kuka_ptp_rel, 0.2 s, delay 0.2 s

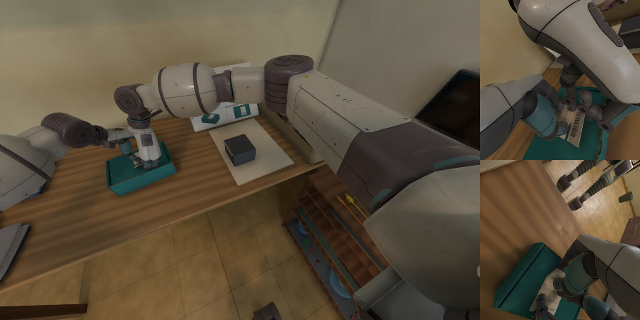R joints 116 17 -96 81 105 -71 -131, 765 124 105, 45 37 -82, -88 1 -48, 6, tips 21 41 153, 24 79 154, 9 56 90. L joints 98 48 -76 96 69 -51 11, 815 154 95, 2 -2 -100, -79 61 -3, 31, tips 21 -32 153, 30 -83 155, 6 -84 154. Torso joints 406. Base. Camera 215 -33 594, 60 -27 -76, -42 -91 0

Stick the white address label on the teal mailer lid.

R: GRIP(4.8)
R: SET_index({index_x 1.4, index_y -3.7, index_z -0.1})
R: SET_middle({middle_x 0.0, middle_y -0.6, middle_z 1.0})
L: GRIP(10.2)
L: SET_thumb({thumb_x 0.9, thumb_y -2.3, thumb_z -1.0})
L: SET_index({index_x 0.0, index_y 0.7, index_z -0.2})
L: SET_middle({middle_x 0.0, middle_y 0.2, middle_z 0.0})
